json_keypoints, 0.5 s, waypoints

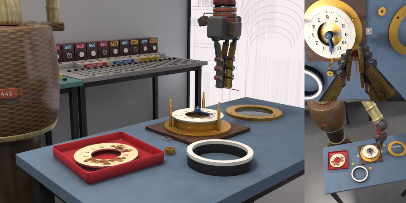R 462 563 138, 0 -1 -100, -27 96 -1, 11. Camera 1341 -67 334, -88 41 -23, 43 91 -1
{"arm": {"points": [461.9, 563.9, 258.5, 466.1, 548.2, 138.6, 457.8, 577.7, 138.4]}}

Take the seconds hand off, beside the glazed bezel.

{"arm": {"points": [467.3, 644.6, 211.6, 470.1, 635.2, 91.6, 464.7, 654.5, 91.6]}}
